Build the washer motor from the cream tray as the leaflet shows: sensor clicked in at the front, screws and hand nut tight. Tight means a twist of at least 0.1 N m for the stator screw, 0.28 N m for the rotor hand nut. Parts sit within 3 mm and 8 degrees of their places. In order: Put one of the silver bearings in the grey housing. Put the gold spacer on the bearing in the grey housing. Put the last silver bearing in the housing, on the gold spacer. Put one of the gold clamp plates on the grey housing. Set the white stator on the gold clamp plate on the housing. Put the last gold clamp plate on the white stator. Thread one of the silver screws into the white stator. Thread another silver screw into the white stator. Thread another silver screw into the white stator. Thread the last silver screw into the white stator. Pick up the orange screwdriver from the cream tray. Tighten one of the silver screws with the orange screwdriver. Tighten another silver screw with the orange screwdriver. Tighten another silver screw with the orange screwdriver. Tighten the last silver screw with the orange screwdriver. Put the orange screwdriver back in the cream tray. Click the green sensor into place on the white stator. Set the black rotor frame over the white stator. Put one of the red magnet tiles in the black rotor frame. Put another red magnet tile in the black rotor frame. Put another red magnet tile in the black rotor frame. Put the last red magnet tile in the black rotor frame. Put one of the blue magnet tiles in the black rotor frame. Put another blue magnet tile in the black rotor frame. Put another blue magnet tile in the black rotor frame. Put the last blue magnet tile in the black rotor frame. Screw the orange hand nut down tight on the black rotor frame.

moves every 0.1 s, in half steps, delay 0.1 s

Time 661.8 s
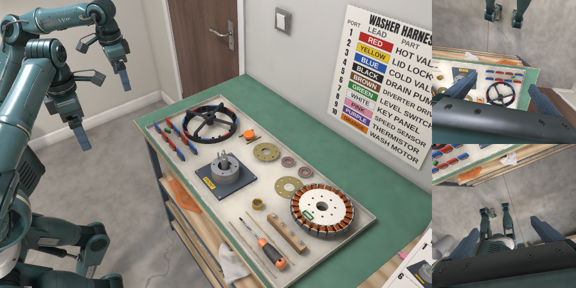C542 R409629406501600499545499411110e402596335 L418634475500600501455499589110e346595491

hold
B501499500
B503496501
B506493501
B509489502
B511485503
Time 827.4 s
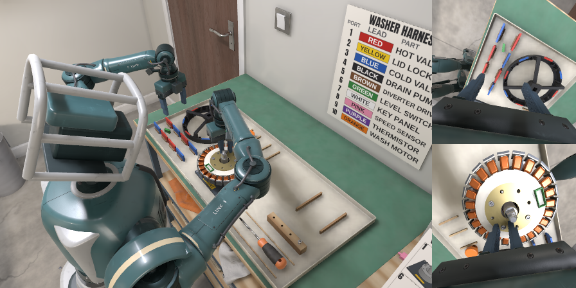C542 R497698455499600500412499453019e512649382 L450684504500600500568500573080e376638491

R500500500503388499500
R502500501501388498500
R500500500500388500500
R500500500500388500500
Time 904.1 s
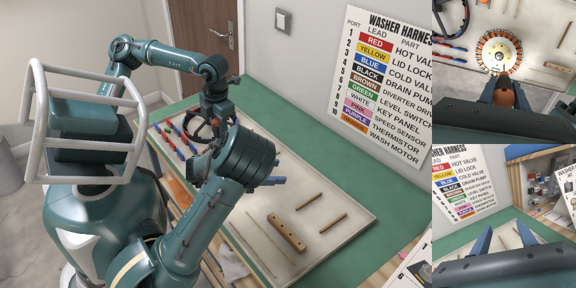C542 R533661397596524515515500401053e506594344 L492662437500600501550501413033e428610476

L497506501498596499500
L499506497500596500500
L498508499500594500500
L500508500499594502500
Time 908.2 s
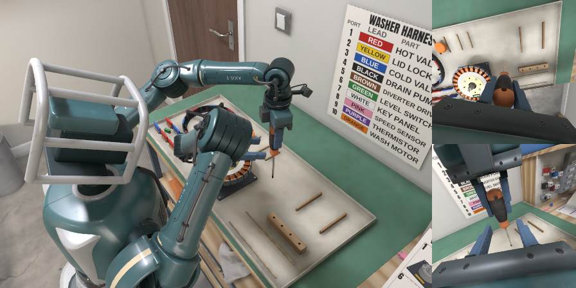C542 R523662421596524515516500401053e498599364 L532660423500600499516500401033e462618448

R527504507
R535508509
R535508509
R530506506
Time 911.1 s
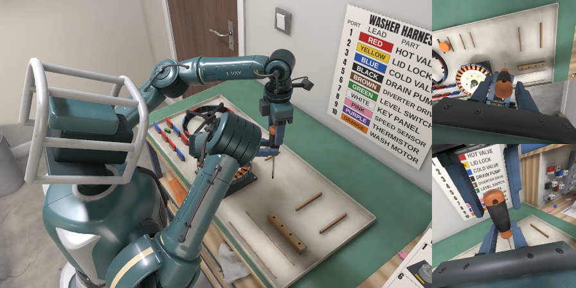C542 R533664423596524515515500401029e502602363 L532652423499600500516500401052e462616444

R499500497 L454430548
R498504495500504504500 L431464575
R497512488498508510500 L419496587
R498524475498516521500 L414516590e409492607
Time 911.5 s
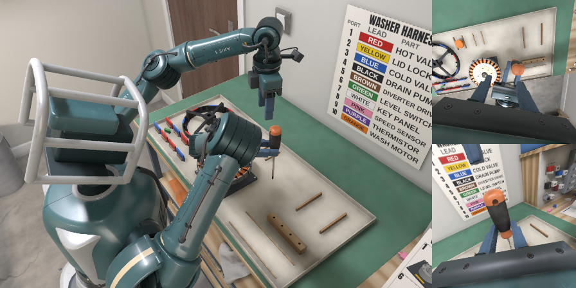C542 R533664422596525514515500401029e503602363 L523638432500600500516500401052e455609450

R497532462499522528500 L412526589
R494540452500526535500 L413534587
R492546447500530541500 L416544586
R492548447503532545500 L420554581
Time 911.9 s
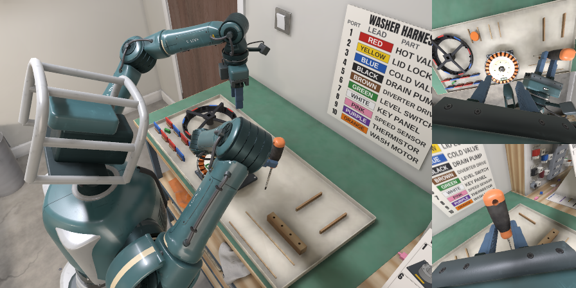C542 R532671415590543501500501400029e508603360 L504642451500600500516500401052e435610471

R490548446505534544500 L421562579500500500500
R489548445508534543500 L419562579
R488548447510534543500e543522451 L419562579e410544544
R487546449514532543500 L422564578e407544534
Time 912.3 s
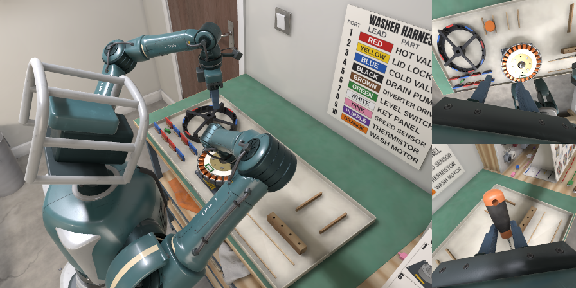C542 R530681403570570483476501403029e518608352 L487655468501600500515500401052e416619485

R486546451517532542500 L422562576
R488544451518534540500 L420562577
R487544453520534539500 L420562577
R487542453524532536500 L423560574
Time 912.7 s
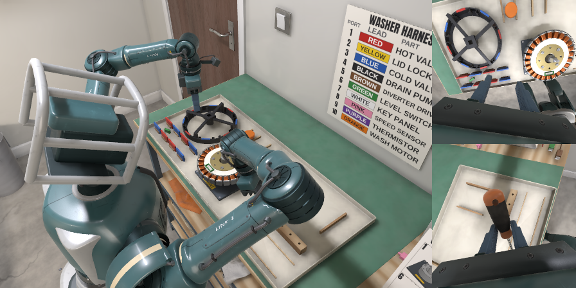C542 R527691393540589479453500412029e527614338 L470668485501600500515500401052e397629492

R486542455526532535500 L428556567
R488540456527532533500 L438548559
R491538459528532531500 L452538547
R491536464528530527500 L466526533
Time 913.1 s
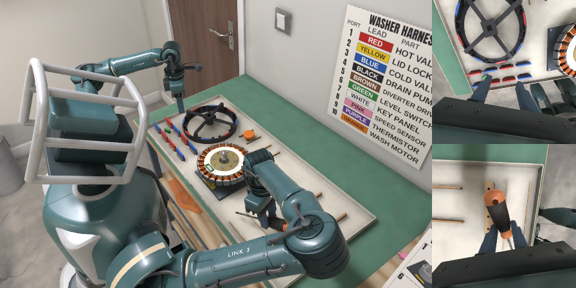C542 R524701383511599491433501426029e534624318 L455680499501600500515500401052e381640492

R494532469525526524500 L478516521
R496528474521520518500e491534424 L489508511
R497526481516516513500
R498524490510508507500
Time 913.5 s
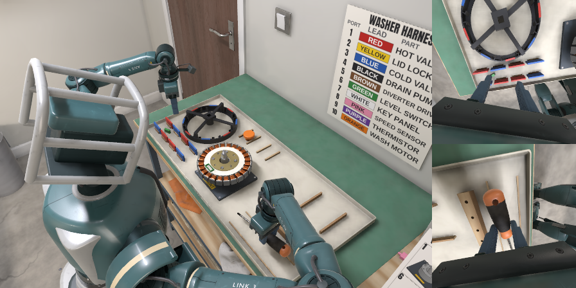C542 R523708376493599509420500440029e534633299 L450684504500600500515500401052e377644492

R500524496
R501514498502500501500
hold
R500500500
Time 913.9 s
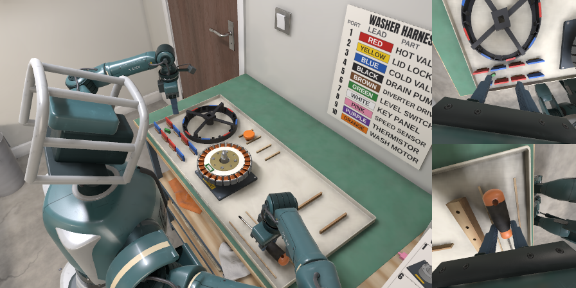C542 R523712375490598515418500443029e533637295 L450684504500600500515500401052e377644492

hold
hold
R500504500
R500508500
R500508500
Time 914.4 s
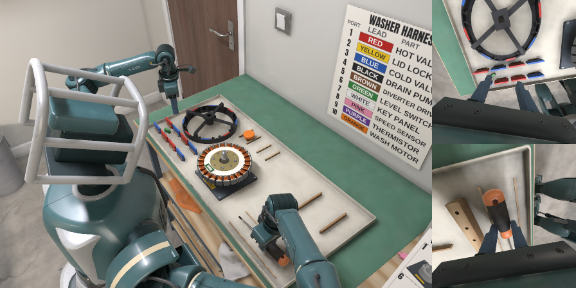C542 R522713375490598515418500443029e533637295 L450684504500600500515500401052e377644492

R500508500498502499500
R500508500
R500510500
R500510500
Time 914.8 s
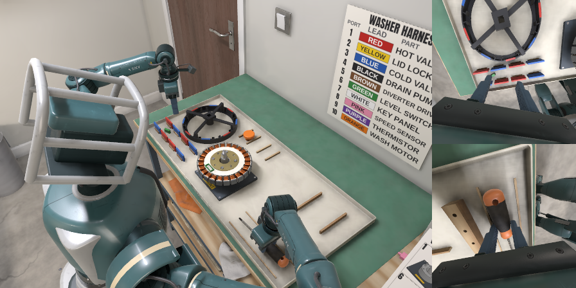C542 R523715375491599514417500444029e534638296 L450684504500600500515500401052e377644492

R500508500
R500500500
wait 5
R500500500500500500517
hold
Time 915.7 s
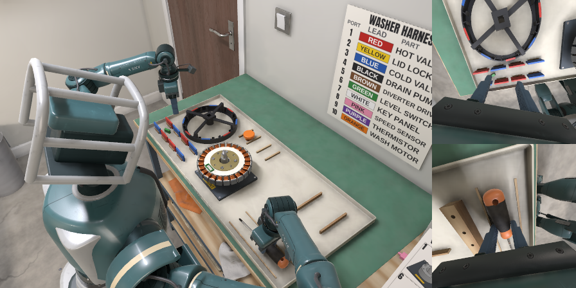C542 R523716375491599514417500444029e534638296 L450684504500600500515500401052e377644492

hold
hold
hold
hold
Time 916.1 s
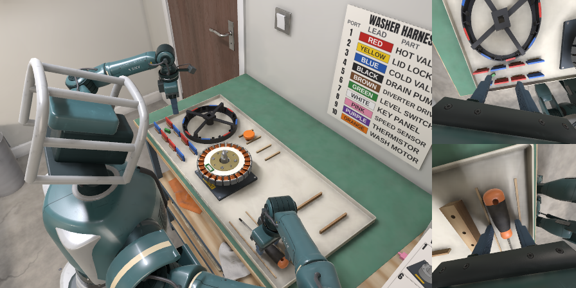C542 R523716375491599514417500444046e534638296 L450684504500600500515500401052e377644492

R503482499 L497492501500506500500
R508460497498500499500 L492488503500512500471
R522438494495500496500 L483510508500526500500
R539422490490500493500 L475540513500540500500
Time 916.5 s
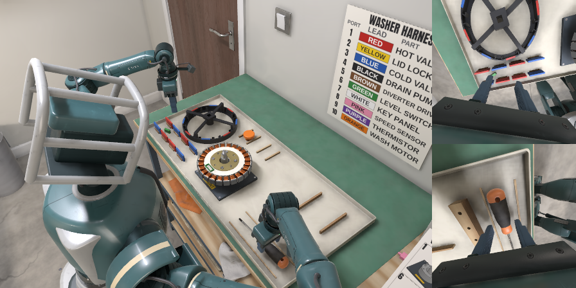C542 R524710374491599513417500444046e533637295 L449683505500600500509500400043e377644492

R549410488488500493500 L464562517500554500500
R549408488486500492500e488458503 L460570518500560500500
R542422487488500493500e490462509 L463566517500558500500
R534438491490500493500e492472508 L468560515500552500500
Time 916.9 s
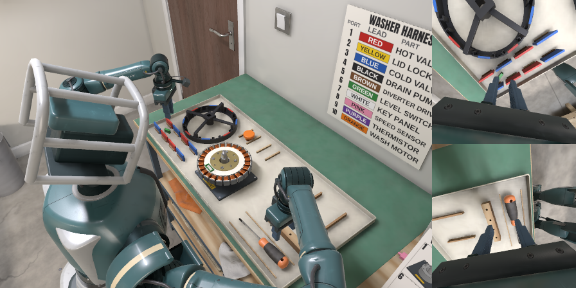C542 R534692372497600505417500444046e531630295 L441696508500600500470500405023e370649490

R525456493493500495500e495482507 L475550513500544500500
R515472495 L478540510500534500500
R508486497498500499500 L485526509500524500500
R503496499498500499500 L491516505500516500500
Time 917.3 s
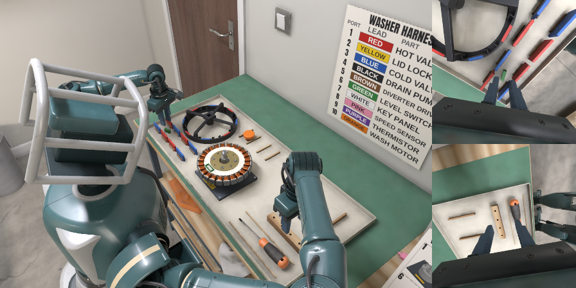C542 R538683370500600501417500444046e530626296 L436706511500600500443500418023e365653488

L495508502
hold
hold
hold
L504512500500502500497
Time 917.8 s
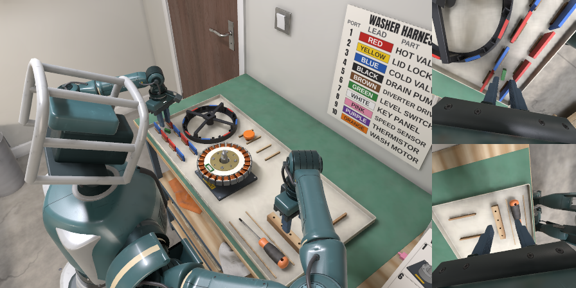C542 R538683370500600500417500444046e530625296 L435707511500600500439500421023e364654487

L506524501
L504532502
L502534501
L500530500
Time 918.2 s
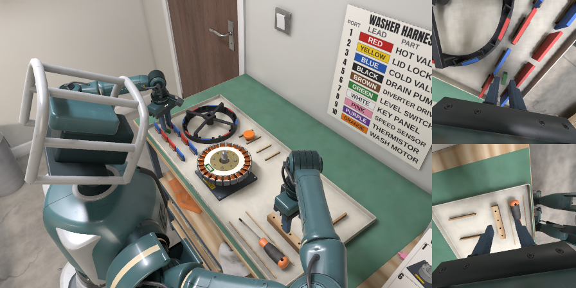C542 R538683370500600500417500444046e530625296 L436712511500600500438500421020e365654488

L500522500
L500512500
hold
hold
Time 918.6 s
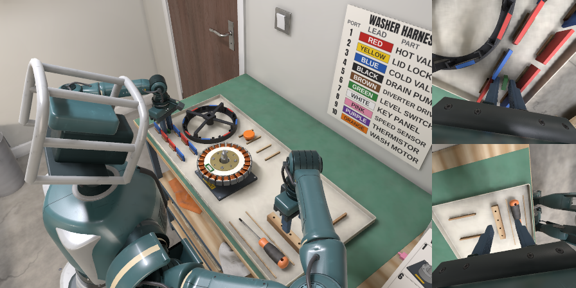C542 R538683370500600500417500444046e530625296 L436716511500600500438500421020e365654488

L500500500500502500480
hold
hold
hold
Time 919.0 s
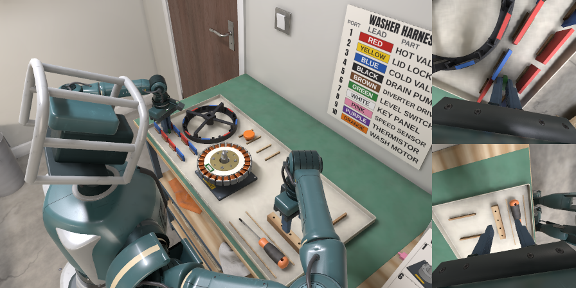C542 R538683370500600500417500444046e530625296 L436716511500600500438500422009e365654488

hold
hold
L500482500
L502462496
L509440484
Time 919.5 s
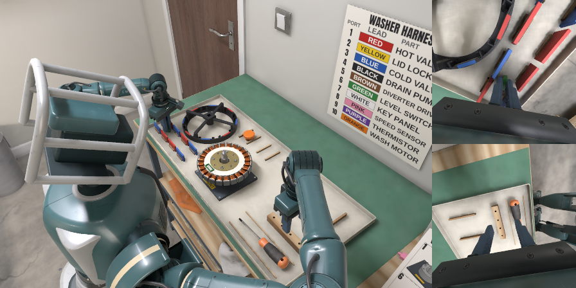C542 R538683370500600500417500444046e530625296 L436714511500600500438500422008e365654488

L520428469500504500500
L537436444500508500500
L551452420500510500500
L560470406500512500500e543470516
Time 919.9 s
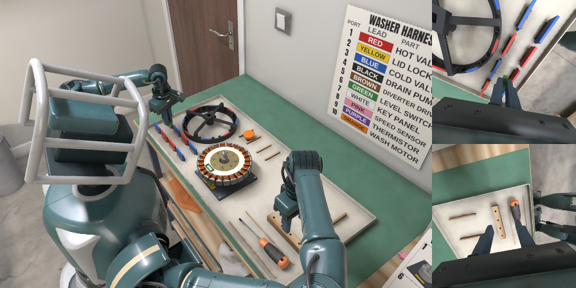C542 R538683370500600500417500444046e530625296 L442701502500600501435501424008e367652488

L564480401498512499500e558462518
L566484400498512499500
L564486399498512499500
L564486399498514499500
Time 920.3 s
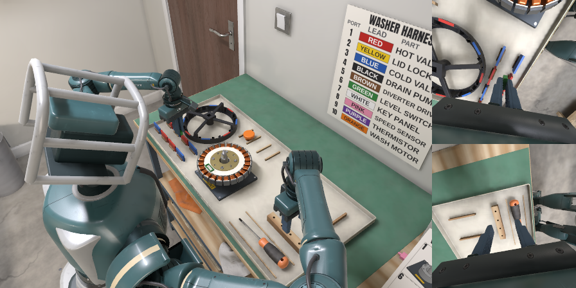C542 R538683370500600500417500444046e530626296 L455696481500600501428500430008e379645492

L564488399500514500500
L565486397500512500500e602456500
L564486399498512499500e604456490
L561486407499512497500e598464483
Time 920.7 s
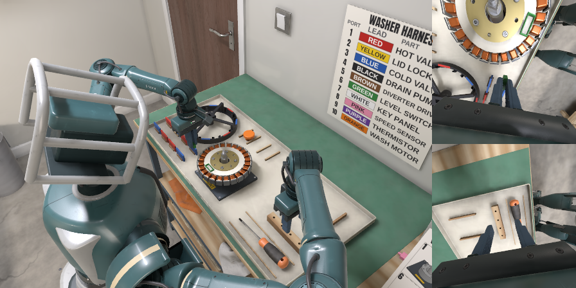C542 R538683370500600500417500444046e530625296 L468693460499600501422500437008e399637494

L556488413499512497500e594472477
L546490426498510499500e577478478
L538494442498508499500
L525502463
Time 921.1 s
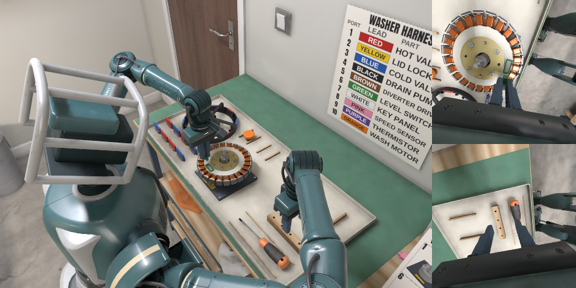C542 R538683370500600500417500444046e530625296 L479691442500600500417500444008e419630490

L513508479
L506506492
hold
hold
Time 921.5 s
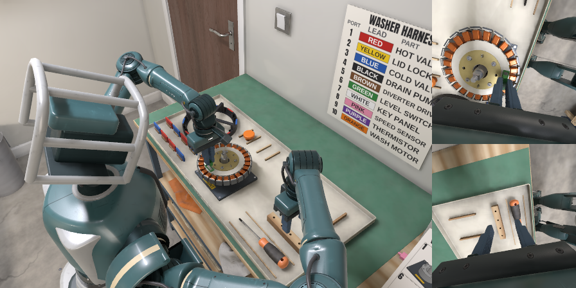C542 R538683370500600500417500444046e530625296 L482692438500600500417500445008e425629487

hold
L500502500500502500500
L498504499
L496506498502502501500
L497508501
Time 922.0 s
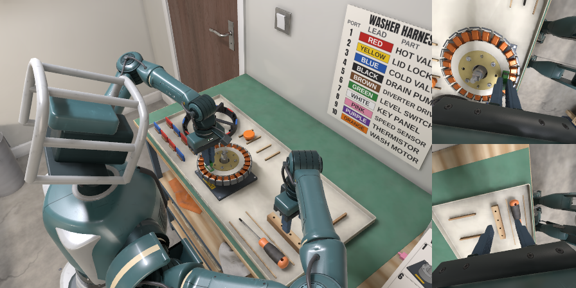C542 R538683370500600500417500444046e530625296 L482693438500600500416500446008e425630488

L500510500500502500500
L500512500
L500512500
L500510500
